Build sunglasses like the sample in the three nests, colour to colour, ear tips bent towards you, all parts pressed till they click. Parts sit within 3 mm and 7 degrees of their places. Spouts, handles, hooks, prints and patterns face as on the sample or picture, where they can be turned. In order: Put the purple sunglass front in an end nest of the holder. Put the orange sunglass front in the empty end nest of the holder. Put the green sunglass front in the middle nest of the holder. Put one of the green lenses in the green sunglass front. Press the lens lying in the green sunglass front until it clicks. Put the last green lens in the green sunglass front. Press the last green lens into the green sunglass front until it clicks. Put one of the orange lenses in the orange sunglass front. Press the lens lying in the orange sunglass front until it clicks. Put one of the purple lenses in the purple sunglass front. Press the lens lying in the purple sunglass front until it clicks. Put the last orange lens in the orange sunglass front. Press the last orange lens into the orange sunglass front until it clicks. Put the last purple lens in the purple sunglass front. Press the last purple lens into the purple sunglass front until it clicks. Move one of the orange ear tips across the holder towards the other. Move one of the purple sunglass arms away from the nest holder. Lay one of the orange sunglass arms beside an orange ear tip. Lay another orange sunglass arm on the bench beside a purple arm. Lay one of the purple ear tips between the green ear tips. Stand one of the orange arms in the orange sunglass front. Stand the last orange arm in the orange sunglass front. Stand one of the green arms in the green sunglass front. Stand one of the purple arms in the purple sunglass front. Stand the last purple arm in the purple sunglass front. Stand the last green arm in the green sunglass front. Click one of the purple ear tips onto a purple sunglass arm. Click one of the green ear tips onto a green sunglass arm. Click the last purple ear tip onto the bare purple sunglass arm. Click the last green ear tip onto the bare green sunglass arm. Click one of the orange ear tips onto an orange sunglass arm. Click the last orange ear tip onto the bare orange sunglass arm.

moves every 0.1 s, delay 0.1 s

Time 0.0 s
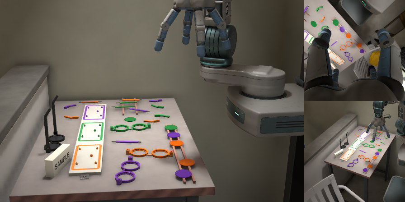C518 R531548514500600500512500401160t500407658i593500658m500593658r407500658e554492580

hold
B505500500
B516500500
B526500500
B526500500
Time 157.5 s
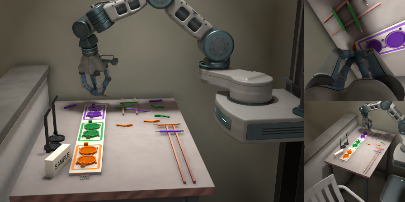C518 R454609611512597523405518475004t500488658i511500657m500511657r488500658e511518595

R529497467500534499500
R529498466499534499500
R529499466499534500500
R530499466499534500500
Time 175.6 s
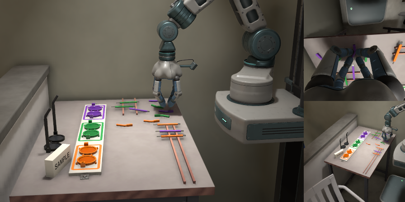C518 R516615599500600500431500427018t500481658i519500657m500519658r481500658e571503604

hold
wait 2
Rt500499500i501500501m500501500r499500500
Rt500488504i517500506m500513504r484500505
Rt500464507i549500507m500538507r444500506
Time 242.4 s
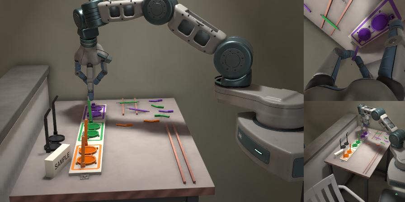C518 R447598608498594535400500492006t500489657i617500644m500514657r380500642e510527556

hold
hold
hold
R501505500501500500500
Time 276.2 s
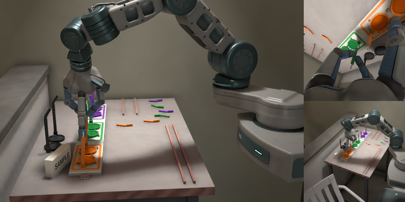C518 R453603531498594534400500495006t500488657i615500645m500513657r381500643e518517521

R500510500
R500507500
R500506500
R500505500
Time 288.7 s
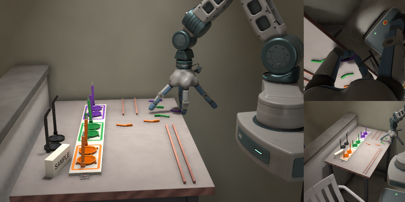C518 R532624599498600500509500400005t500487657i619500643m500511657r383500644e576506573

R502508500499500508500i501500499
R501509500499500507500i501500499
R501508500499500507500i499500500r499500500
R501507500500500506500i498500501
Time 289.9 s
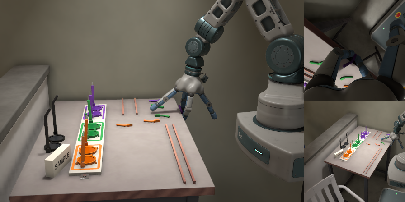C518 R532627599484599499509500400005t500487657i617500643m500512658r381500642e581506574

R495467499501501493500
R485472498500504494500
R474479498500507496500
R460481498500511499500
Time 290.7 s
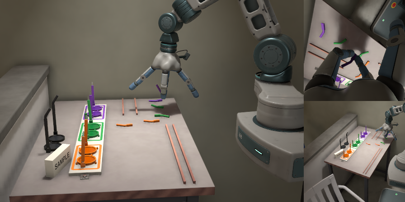C518 R507605599488599502484500401005t500487657i617500643m500512658r381500642e569504569

R442478510504517514500
R441478510505517514500
R441479510506517514500
R441479509507517514500
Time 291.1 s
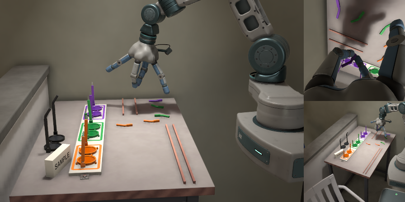C518 R483596604472595512460500408005t500487657i617500643m500512658r381500642e560506568

R442479509507516513500
R445482508508515511500
R450486507508513510500
R461495503505508506500e471515495
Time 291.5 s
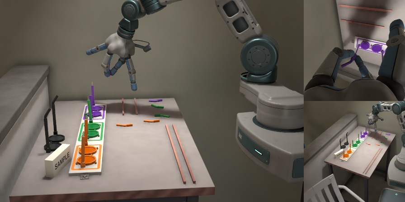C518 R459588608461588529440500420005t500487657i617500643m500512658r381500642e546509564

R473503501503504503500e478514498
R485506501
R491504499
hold
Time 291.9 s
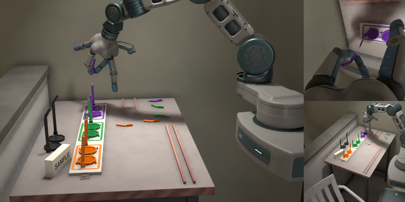C518 R448588608460585534435500424005t500487657i617500643m500512658r381500642e540513564

R499500500
hold
hold
hold
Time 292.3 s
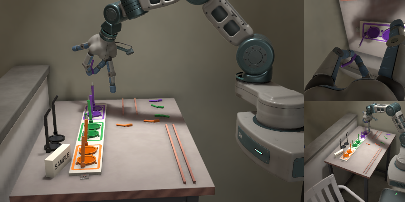C518 R448589608459585534436500424005t500487657i617500643m500512658r381500642e539513564

R500501500501506501500t500503498m500496498r499500499
R499502499501513501500t500504498i498500502m500495498r501500500
R498504497502522501500i497500502r502500501
R498505498504529501500i496500503r503500503
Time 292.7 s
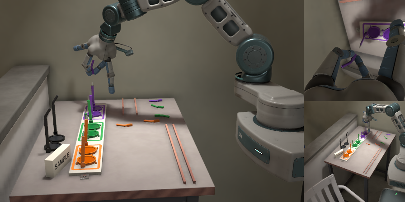C518 R448589608463584540427500432004t500488657i617500644m500512658r381500642e535514561

R497506497505532501500i495500504r507500505
R496505498505533501500r507500505
R497505498505530500500i496500503r504500503
R498505498504525500500r504500503
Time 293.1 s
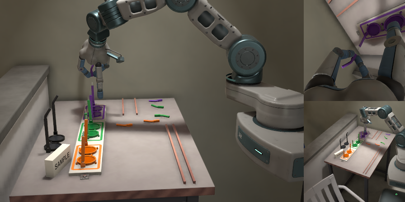C518 R447591608483581556405501470004t500488657i612500648m500512658r388500647e518522551

R499506499503516500500
R500507500502509500500
R501505501
R500503500501501499500
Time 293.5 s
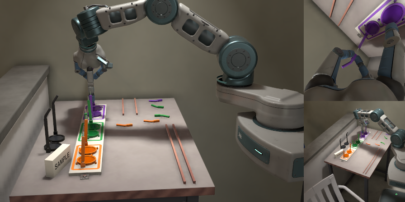C518 R447594608496579561400502491004t500488657i610500649m500512658r390500649e510527547

hold
R500501499
hold
hold
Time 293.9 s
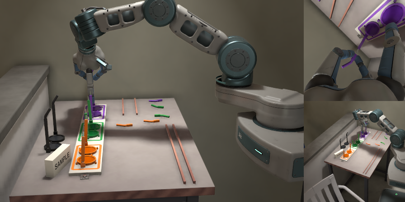C518 R447594607496579562400503491004t500488657i610500649m500512658r390500650e509527547

hold
hold
hold
R499501501498500502500
R499502501496500503500
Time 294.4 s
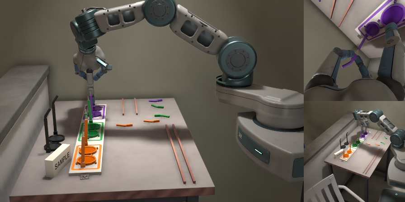C518 R446595607495579561400502491004t500488657i610500649m500512658r390500650e510527547

hold
R500501500
R499503499
R500505500
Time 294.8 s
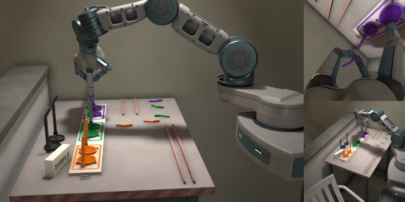C518 R446595608494581559400500491004t500488657i610500649m500512658r390500650e511527549

R501506500
R500505500t500503499m500494497
R500503500
R500502500499500500500
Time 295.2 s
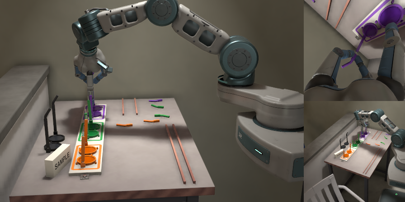C518 R446597608494581559400500491004t500488657i610500649m500511658r390500650e511527549

hold
hold
hold
R501502499508499501500t500502499m500496498r499500499e501504494
R502503497514498501500i501500499
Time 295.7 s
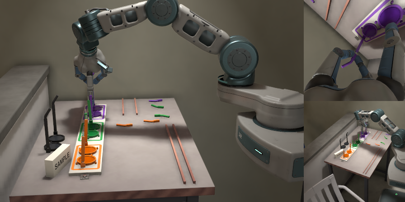C518 R447598608494580559400499491004t500488657i610500649m500511658r390500650e511528548

R502502496511499500500i502500498m500497498r497500498
Rt500502499i504500498r496500497
R501500501501500500500i504500497m500497499r496500497
Rt500501499i504500498r497500497
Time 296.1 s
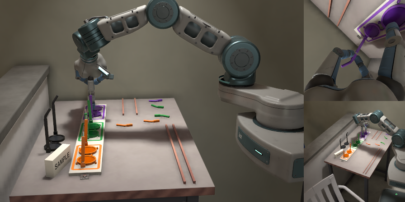C518 R447598607493573568401500489005t500488657i613500647m500512657r387500647e511529546

Ri503500498m500497499r497500498
R499499500498500500500t500506497i505500496m500490495
R499499501493500499500t500513493i502500498m500480488r502500501
R500499501492500499500t500519488i499500501m500471480r507500505
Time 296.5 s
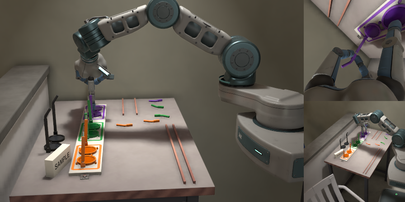C518 R447598607492574567401500489004t500488657i617500644m500511657r384500645e511528547

Rt500519488i495500504m500471479
Ri493500505r507500505
Rr507500504
Ri495500503r507500504
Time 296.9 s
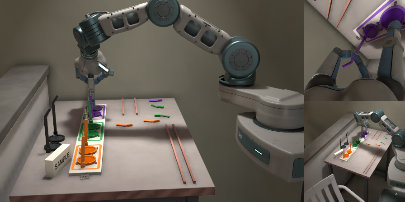C518 R447598607493578563401500489001t500489656i613500648m500510657r392500650e512527548

Ri494500504r506500504
R500502500i493500504r507500503
R500505500i493500504r505500502
R500507500i496500502r502500501
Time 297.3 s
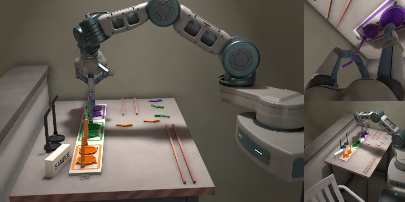C518 R447598607493578563401500489001t500489656i606500652m500510657r400500655e512528548

R500507500i496500502r502500501
R500508500i496500502
R500508500
Ri496500502
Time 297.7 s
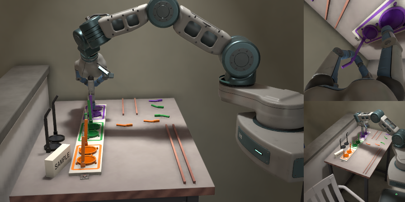C518 R447600607493577563401500489001t500489656i601500654m500510657r402500656e511528548

hold
R501507501
hold
hold
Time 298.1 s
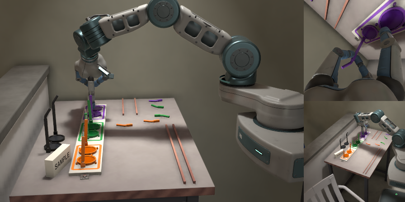C518 R447600607492577563401499489001t500490656i598500656m500510657r402500656e512528548

R500509501
R500511501
hold
hold
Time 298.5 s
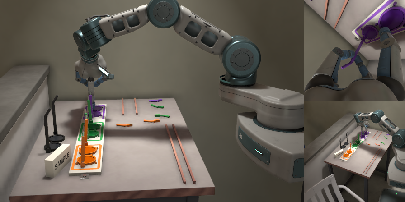C518 R447601607492577563401499489001t500490656i598500656m500510656r402500656e511529548

R501507500t500514492m500478486
R501504500t500505498m500492496
R501502501t500499500m500501500
R500501501t500497500m500503500
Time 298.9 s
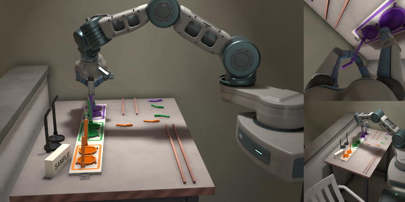C518 R447600607493577563401500489003t500489656i598500656m500511657r402500656e512528548

R500500501t500495500m500504500
R500498500
Ri502500499m500503500r498500499
Rt500498500i514500492m500503500r486500492
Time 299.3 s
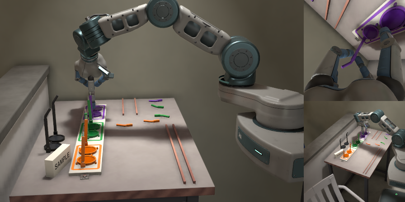C518 R447600607493578563401500489012t500484656i598500656m500515657r402500656e512528548

R500500500t500498501i515500491m500503500r485500491
Rt500498501i515500491r483500489
Ri514500490r487500490
Ri512500491r490500492
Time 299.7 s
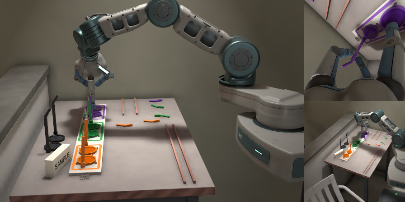C518 R447600607493578563401500489016t500482657i615500646m500518657r385500645e512528548

Ri508500493r493500494
Rt500499500r495500496
Ri503500498r496500497
Rr499500499
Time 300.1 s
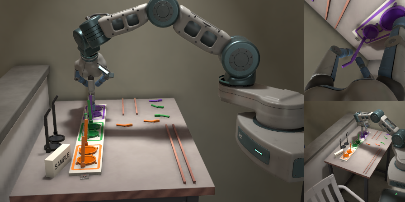C518 R447600607493578563401500489017t500481657i623500639m500518657r377500639e512528548

Rr499500499
hold
hold
hold
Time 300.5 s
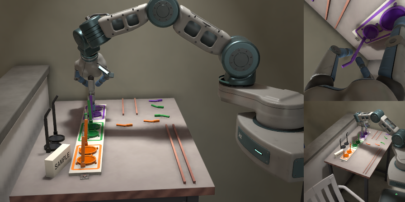C518 R447600607493578563401500489018t500481657i624500638m500518657r376500638e512528548

hold
hold
hold
hold
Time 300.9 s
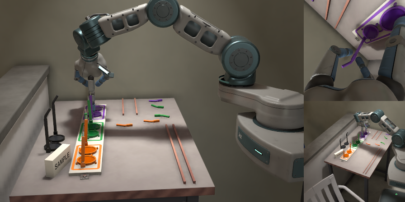C518 R447600607493578563401500489018t500481657i624500638m500518657r376500638e512528548

hold
hold
R501499499500494500500
R503497497500486500500
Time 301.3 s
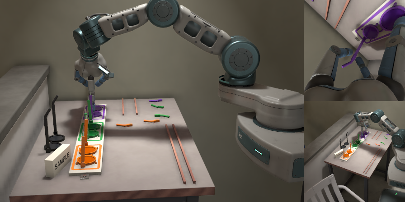C518 R447600607491577563401500486018t500481657i624500638m500518657r376500638e513527548

R507491492500478500500e541478511
R510485487499472500500
R515481487494471498500
R519481491490473495500
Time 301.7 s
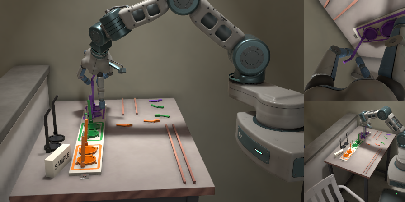C518 R450595602471579554412501452018t500481657i624500638m500518657r376500638e531516553

R520481496488475492500
R522484498487476490500
R531493504487477488500
R542506509488479487500
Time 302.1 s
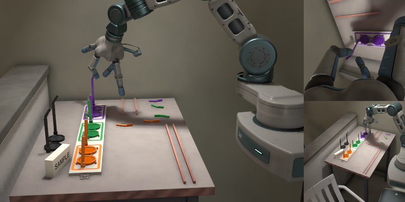C518 R460589601468590529434501425018t500481657i624500638m500518657r376500638e546509562

R550518514489482487500
R554525516491484487500
R555529517492485487500
R554529516492486487500e514507521
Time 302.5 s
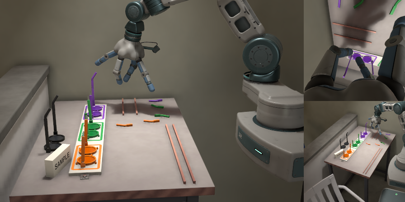C518 R482599606480597511454501411018t500481657i624500638m500518657r376500638e555508571

R552528516493487487500e511509519
R548526514495488487500e507508515
R537520511497491490500
R525514507498494493500
